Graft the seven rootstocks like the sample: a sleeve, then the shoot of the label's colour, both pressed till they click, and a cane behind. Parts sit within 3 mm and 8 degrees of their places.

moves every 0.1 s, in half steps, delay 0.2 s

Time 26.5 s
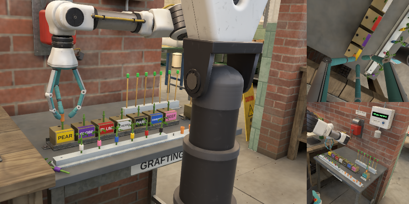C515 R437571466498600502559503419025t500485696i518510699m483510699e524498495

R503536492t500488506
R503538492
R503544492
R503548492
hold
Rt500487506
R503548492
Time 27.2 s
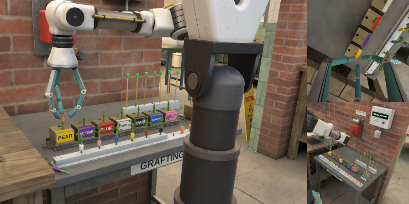C515 R437571466497600503559504419024t500485697i518510699m483510699e524498494

R503548492493498493500t500486506
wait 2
R503546492t500485506
hold
R503552492
R503558492t500485506
hold
Rt500484506
hold
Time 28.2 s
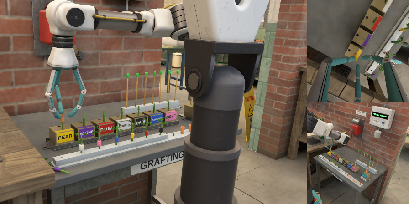C515 R437571466497600503559504420024t500485697i518510699m483510699e524499494

Rt500483507
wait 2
R503532492
R503510492
R503494492
R501484496
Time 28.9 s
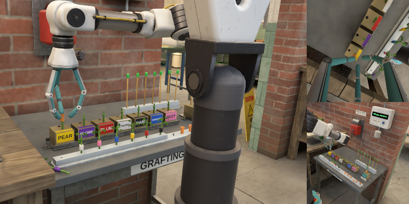C515 R437571466497600503559505420025t500484697i518510699m483510699e524499494

R498484498
Rt500490502
Rt500493501
Rt500494500
Rt500496500
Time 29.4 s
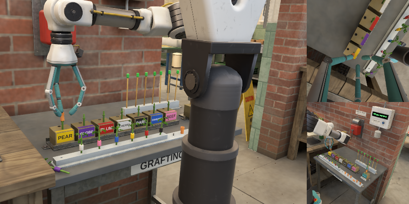C515 R438568465500600500560500420031t500475702i518511699m483510699e524497495

Rt500503498
Rt500508498
Rt500508498
R500496498
R498484500
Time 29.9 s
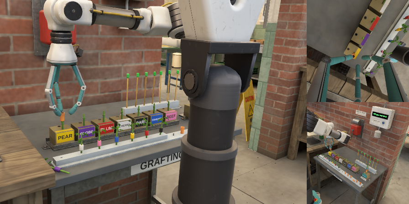C515 R438568465500600500560500420031t500476700i518511699m483510699e524497495

R495472503t500501500
R488476514
R480494525
R482514524
R487528516
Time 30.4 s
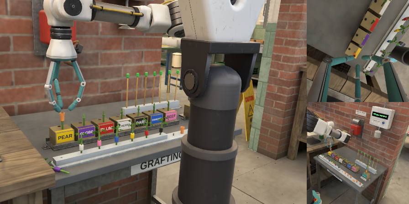C515 R437565466500600500560500420028t500479700i518511699m483510699e524496496

R493524505
hold
hold
hold
hold
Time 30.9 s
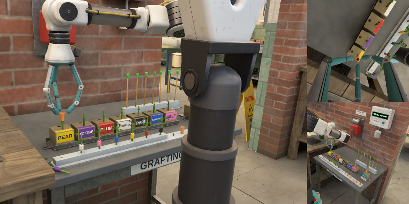C515 R435569469500600500560500420028t500479700i518511699m483510699e523496495

R501514496t500504500i498499500m502499500
R501526496t500506500i496498500m504498500
R500534498t500506500
R498532498t500506500i496498500m504498500
Rt500506500i496498500m504498500
Rt500506500i496498500m504498500
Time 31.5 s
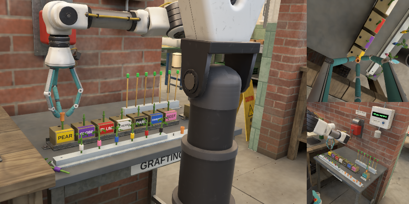C515 R435572469500600500560500420020t500485700i515509699m486508699e523497494

Rt500501499i496497500m504497500
R501502496t500500499i496497500m504497500
Ri501500500m504497500
R500500498i499499500m501500500
R500496498t500506498i493496497m505498497
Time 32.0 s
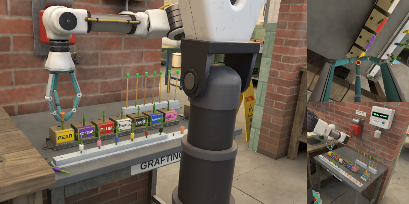C515 R435574469500600500560500420010t500489700i511507700m491505699e523498494

R500492498t500509497i488493496m509495496
R500488498i490494496
R498488498
hold
hold
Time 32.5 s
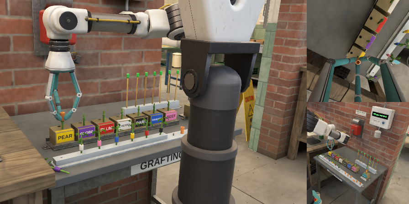C515 R435574469500600500560500420007t500490699i509506699m492504699e523498494

R500500498t500507498
R500506498
R500508498
R501508496
hold
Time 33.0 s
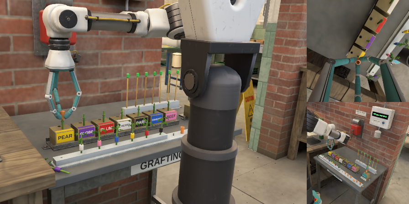C515 R435573469500600500560500420007t500490699i510506699m492504699e523498494

hold
hold
R500500498t500506498i493495497m506497498
Rt500502499i498498499m502499499
Rt500499500i500501500m499500500
Rt500499500i501501500m499501500
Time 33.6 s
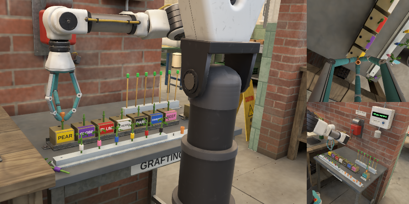C515 R435575469500600500560500420007t500490699i510506699m492504699e523498494

Rt500498500i502501500m498501500
Rt500498500i502501500m498501500
Rt500494500i505503500m494503500
Rt500493500i506503500m493505500
Rt500494500m494504500
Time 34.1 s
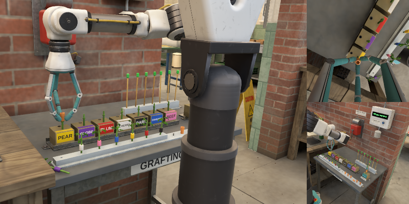C515 R435575469500600500560500420012t500487699i512507700m490505699e523498494

hold
hold
hold
R498494498
R498484498
R499474496
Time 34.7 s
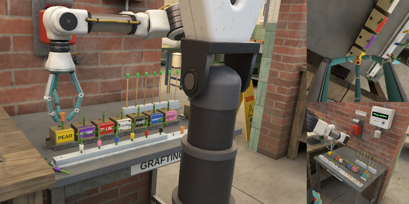C515 R435575469500600500560500420028t500480699i518510700m483510699e523498494

R503466492
R508464487
R514470478
R518480473
R516492474
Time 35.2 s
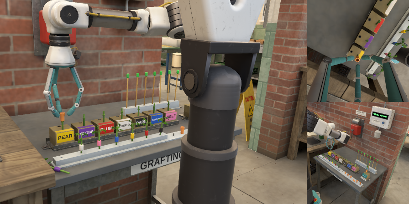C515 R435570468500600500560500420028t500480699i518510700m483510699e523497495

R511504483
R505514491
R501522496
R500538498
R500552498
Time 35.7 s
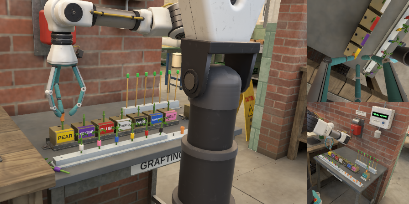C515 R438569465500600500560500420028t500480699i518510700m483510699e525498495

R503552496
Rt500495503
R505546491t500492505
Rt500491506
Rt500489507
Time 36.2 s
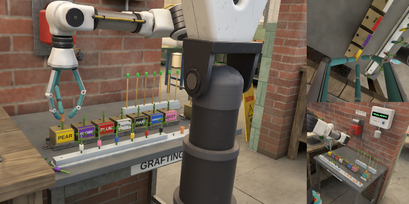C515 R437571466497600502559503420024t500486695i518510700m483510699e525499495

Rt500488508
hold
R505544491
hold
R505552491
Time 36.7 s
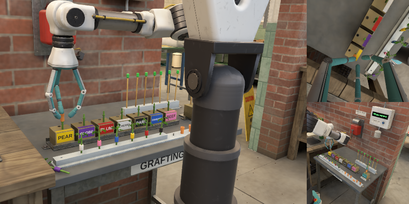C515 R437571466497600503559504420024t500486697i518510700m483510699e524499495

R505556491t500488506
R505558491t500487506
Rt500486506
hold
Rt500485506
Rt500485507
hold
R505552491t500485507
R505532491
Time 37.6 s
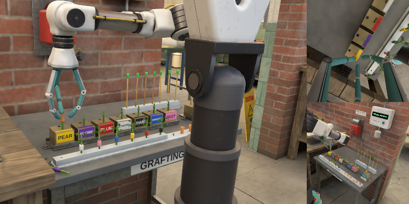C515 R437571466496600503559505420024t500486696i518510700m483510699e524499494

R505510491
R503494492
R501484496t500488505
R500484498
hold
Rt500494501
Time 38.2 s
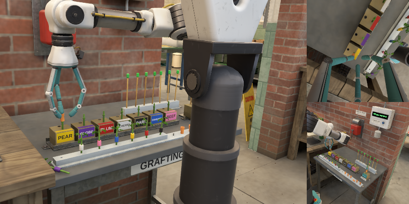C515 R438570465499600501559501420028t500479701i518510700m483510699e524498495

Rt500496500
Rt500498499
Rt500500499
Rt500505498
Rt500506498
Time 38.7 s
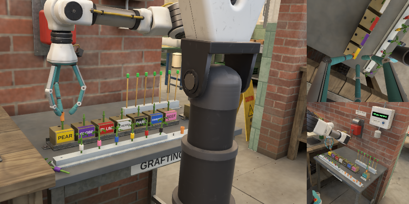C515 R438568465500600500560500420032t500472702i518510700m483510699e524497495

R498502498t500505498
R498512498t500503499
R498522498
R500532498
R500536498
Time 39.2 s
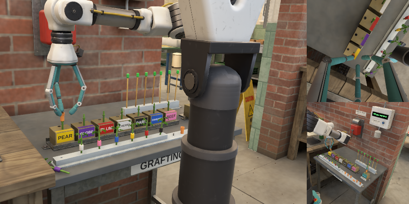C515 R438568465500600500560500420028t500479699i518510700m483510699e525497496

R502542498t500499501
R505548497
R505548495t500495503
Rt500493505
R507546493t500491506
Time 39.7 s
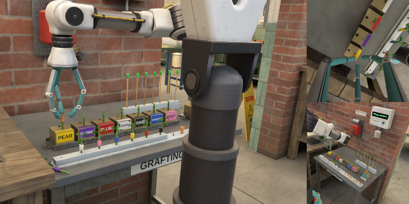C515 R437571466498600501560502420024t500485696i518510700m483510699e525499495

Rt500490507
Rt500488507
Rt500488507
hold
Rt500488507
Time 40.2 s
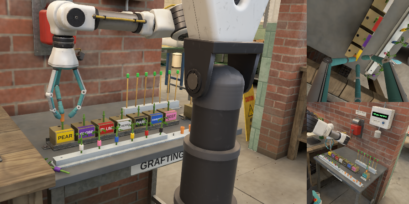C515 R437571466497600502560504420023t500486696i518510700m483510699e525499495

R505544491
R505528491t500487506
R505510491
R507490493t500487505
R510474500
R531466511t500490503
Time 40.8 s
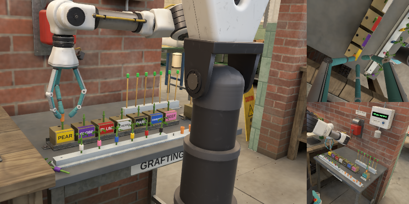C515 R438570466497600502560503420025t500483698i518510700m483510699e525499495

R557466525t500493502
R593478537t500500499
R622492547t500507497
R635502553t500507497
R641508556t500505498
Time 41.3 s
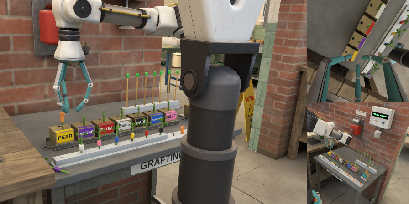C515 R444566468500600500560500420033t500472703i518510700m483510699e531497500

R641510556
R641510556t500501500
R639510554
R639510554
R641512554
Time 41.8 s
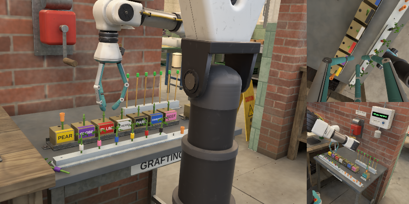C515 R469567478499600500560500420028t500479699i518510700m483510699e558498511

R641510556
R641510556
R641510556
R639512554
R639514554
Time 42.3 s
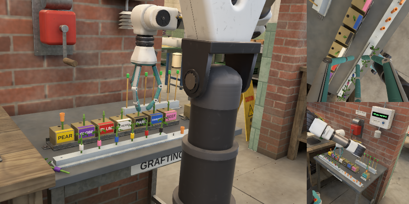C515 R499569491500600500560500420028t500480700i518510700m483510699e587495514

R633526553
R624544548
R595564537
R565578524
R534574513
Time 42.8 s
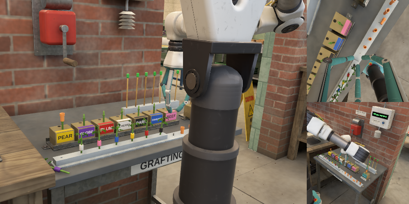C515 R525574502500600500560500420028t500480700i518510700m483510699e615488510

R514560504
R504536501
hold
hold
hold
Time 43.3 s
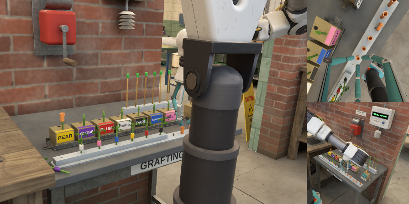C515 R534587505500600499560499420028t500480700i518510700m483510699e621489506

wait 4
R498496498
hold
hold
R498512498t500505500i495497500m504498500
R498526498
R501534496t500505500m504498500
R500532498t500505500i495497500m504498500
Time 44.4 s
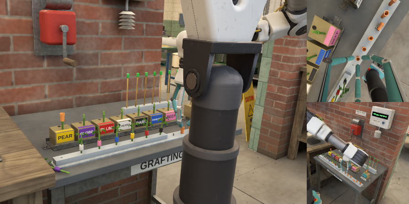C515 R534587506500600500560500420026t500481700i517510700m483509699e621489506

R500522498t500505500i495498500m504498500
Rt500505500i495497500m504498500
Rt500500499i499500500m504498500
Rt500499500m504498500
Rt500504499i495497498m503498499
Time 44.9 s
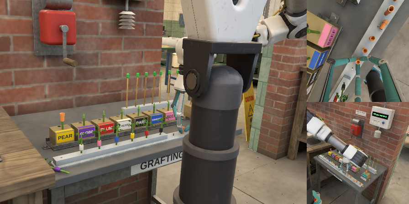C515 R534593505500600500560500420012t500488700i510506700m489506699e620492505

R500496498t500509498i490494496m507496497
R500480498
R496458497i489493496m509495496
R485428494t500507498m509495496
R467406489i489493495
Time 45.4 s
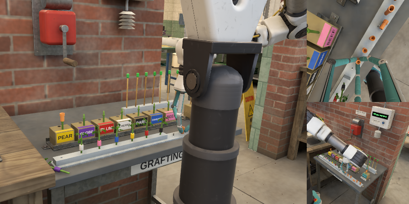C515 R534593505500600500560500420007t500491699i509506700m491505699e620492505

R438404480m509496496
R410416470
R383440461
R369458457e375524535
R361470456
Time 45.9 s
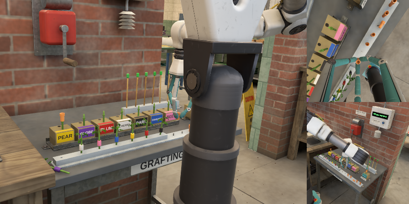C515 R526578503500600500560500420007t500491699i509506699m492504699e616489509

R359476456t500507497m509497497
R359478456
R359478454
R357478456
R359478454
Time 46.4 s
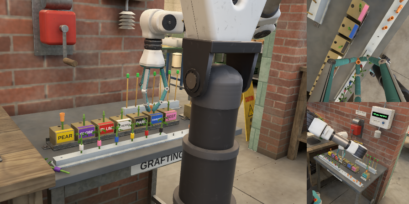C515 R501572496501600500560499420007t500491699i509506699m492505699e589495514

R359478454
R359478456
R361480456
R367482457
R385486462
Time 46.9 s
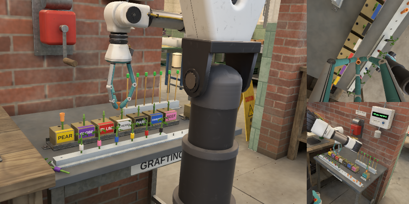C515 R476568488501600500560499420007t500491699i509506699m492505699e561497512

R406494467i488494496m510498497
R435504478
R462512486
R483512493
hold
